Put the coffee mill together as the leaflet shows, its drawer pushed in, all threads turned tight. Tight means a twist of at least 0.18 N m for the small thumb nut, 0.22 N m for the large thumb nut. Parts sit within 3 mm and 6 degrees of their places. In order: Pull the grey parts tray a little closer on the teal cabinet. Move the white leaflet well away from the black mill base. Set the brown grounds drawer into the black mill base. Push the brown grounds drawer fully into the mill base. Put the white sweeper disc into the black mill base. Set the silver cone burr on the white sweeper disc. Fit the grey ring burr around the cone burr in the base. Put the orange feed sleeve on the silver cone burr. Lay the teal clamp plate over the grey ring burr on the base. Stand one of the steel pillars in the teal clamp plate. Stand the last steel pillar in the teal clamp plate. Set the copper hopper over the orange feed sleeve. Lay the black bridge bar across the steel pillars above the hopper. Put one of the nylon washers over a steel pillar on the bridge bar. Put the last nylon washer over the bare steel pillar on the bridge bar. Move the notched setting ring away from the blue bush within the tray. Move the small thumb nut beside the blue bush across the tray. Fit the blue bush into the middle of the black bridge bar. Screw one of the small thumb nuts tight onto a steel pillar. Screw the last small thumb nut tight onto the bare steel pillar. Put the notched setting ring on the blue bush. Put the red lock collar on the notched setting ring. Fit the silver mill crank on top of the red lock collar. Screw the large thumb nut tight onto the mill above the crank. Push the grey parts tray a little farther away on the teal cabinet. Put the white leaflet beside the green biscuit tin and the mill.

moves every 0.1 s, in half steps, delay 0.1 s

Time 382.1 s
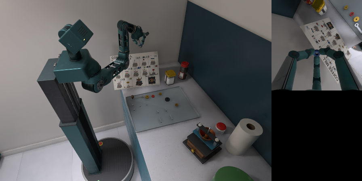C543 R510651543526593527418536455014t500485652i514508652m487508652e473668507

R500500498 B496500446
R502500498500502500500 B495500441
B494500437
B494500432
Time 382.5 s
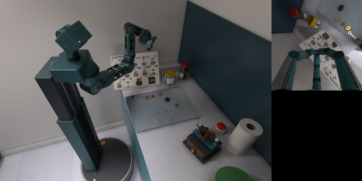C543 R526651526530593522412536470014t500485652i514508652m487508652e482668497

B494500428
B493500424
R501500497 B493500422
B493501419
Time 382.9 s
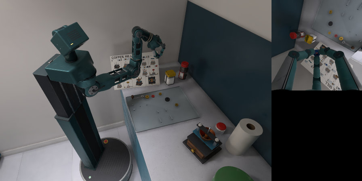C543 R541651499534593515407536490014t500485652i514508652m487508652e492668481

B493501417
B492501416
B492501416
B493501416
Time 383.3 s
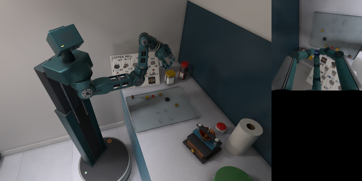C543 R552651465537593506408536514014t500485652i514508652m487508652e500668460

B493501418
B493501419
B493501421
B493501423
